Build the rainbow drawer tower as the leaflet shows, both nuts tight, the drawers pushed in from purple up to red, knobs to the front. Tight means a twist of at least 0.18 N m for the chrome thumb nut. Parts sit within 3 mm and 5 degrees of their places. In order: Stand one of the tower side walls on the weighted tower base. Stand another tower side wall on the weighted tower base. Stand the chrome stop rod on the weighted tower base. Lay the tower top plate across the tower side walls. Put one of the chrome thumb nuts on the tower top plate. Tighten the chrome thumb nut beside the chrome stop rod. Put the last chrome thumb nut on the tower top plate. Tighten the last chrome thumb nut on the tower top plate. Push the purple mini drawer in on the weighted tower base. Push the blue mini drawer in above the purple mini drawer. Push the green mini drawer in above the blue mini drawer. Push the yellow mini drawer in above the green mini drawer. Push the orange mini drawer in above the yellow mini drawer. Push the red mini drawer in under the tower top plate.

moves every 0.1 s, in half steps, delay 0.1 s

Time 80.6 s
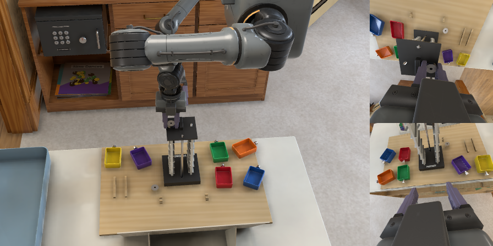C546 R497828587511571430401500484074e531745686 L494802538500600500400500509025e472685486

L500500500500608500500e500504500
L500500500500608500500e500506494
L500500500500608500500
L500500500499600498500
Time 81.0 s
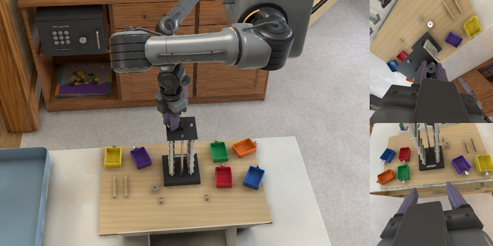C546 R497828587511571430401500484074e531744686 L494802538500600500449500586025e472685486

L500500500499562498500
L500500500500522500500
hold
hold
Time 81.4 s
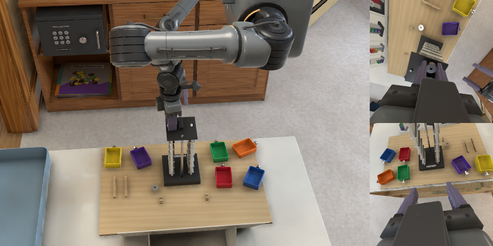C546 R497828587511571430401500484074e531744686 L494802538500600500475500597025e472683487

L500500500500500500510
L500500500500500500506
hold
hold
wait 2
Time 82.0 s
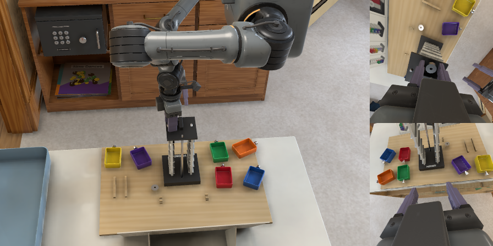C546 R497828587511571430401500484074e531744686 L494802538500600500475500597035e472683487

L500498500
L500486500
L500476500500492500500
L500482500500452500500
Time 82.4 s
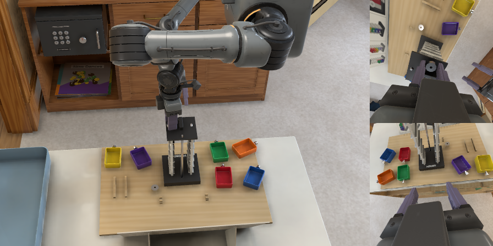C546 R497828587511571430401500484074e531744686 L494799538500600500472500596031e472681486

L500494500500412500500
L500500500500396500500
L500500500500392500500
L500500500500392500500e501522489
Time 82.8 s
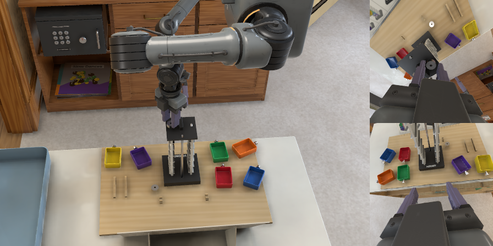C546 R497828587511571430401500484074e531744686 L494799538500600500414500552031e473685482

L500500500500392500500
L500500500500392500500
L500500500500392500500e503520487
L500502500500392500500
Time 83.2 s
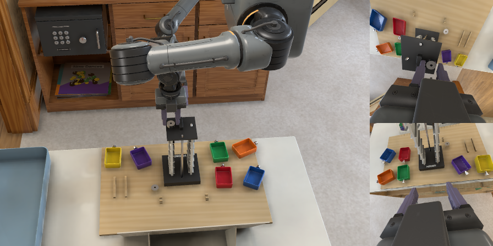C546 R497828587511571430401500484074e531744686 L494799538500600500404500471031e473690479

L500500500500392500500
L500500500498392501500
L500500500498392501500e502518491
L500500500500390500500
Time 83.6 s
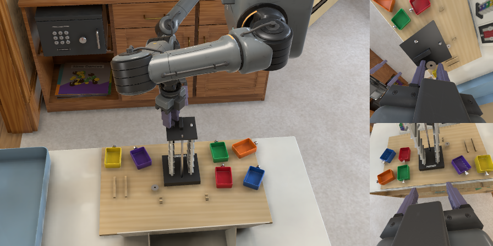C546 R497828587511571430401500484074e531744686 L494799538500600500448500415031e474694476

L498500501500390500500
L500502500500392500500e505518495
L500500500500392500500
L500500500500392500500
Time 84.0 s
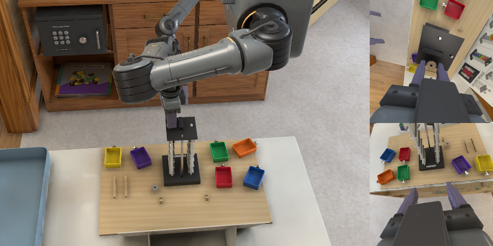C546 R497828587511571430401500484074e531744686 L494799538501600500539500408031e475699473

L500500500498392501500e501510496
L501500502498392501500e494488508
L500500500500392500500
L500500500500392500500e503510495
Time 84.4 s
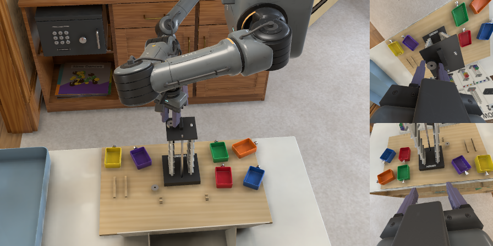C546 R496828587511571430401500484074e531745686 L493799538500600500594500467031e475700473

L502500499500392500500e501500502
L500500500500392500500e498488507
L498500501500392500500
L500500500500392500500
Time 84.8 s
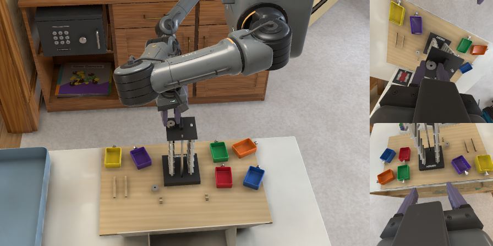C546 R497828587511571430401500484074e531744686 L493799538500600500588500548031e476700473

L500502500500400500500e504516493
L500510500500438500500
L500518500
L502518499
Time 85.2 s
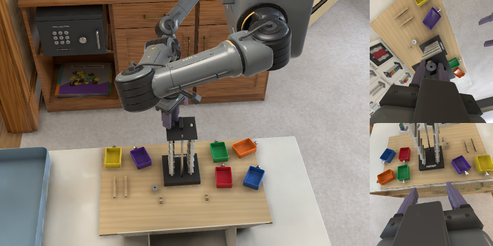C546 R497828587511571430401500484074e531744686 L494801538500600500555500583031e476704472

L502512499500500500500
hold
hold
L500500500500500500487
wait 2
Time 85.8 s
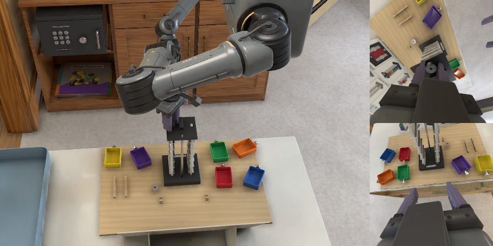C546 R497828587511571430401500484074e531744686 L494802538500600500555500584031e477705472

hold
hold
hold
L500500500500508500500
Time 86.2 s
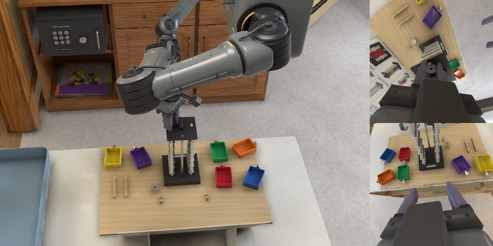C546 R497828587511571430401500484074e531744686 L494802538500600500555500584025e477705472

L500500500500546500492
L500500500500588500500
L500500500500606500500e493478512
L500500500500608500500
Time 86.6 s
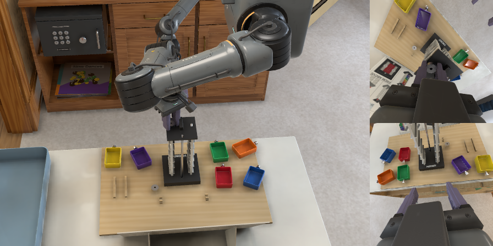C546 R497828587511571430401500484074e531744686 L494802538500600500591500541025e476702474

L500500500500608500500
L500500500500608500500e494478514
L500500500500608500500
L500500500500608500500e493476512
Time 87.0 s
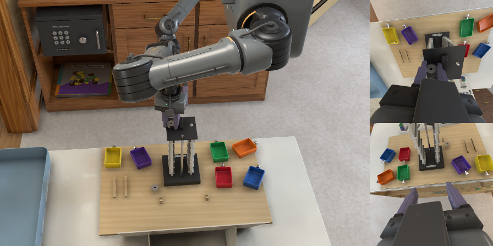C546 R497828587511571430401500484074e531744686 L494802538500600500592500460025e474698476

L500500500500608500500
L500500500500608500500e494474516
L500500500500608500500
L500500500500610500504
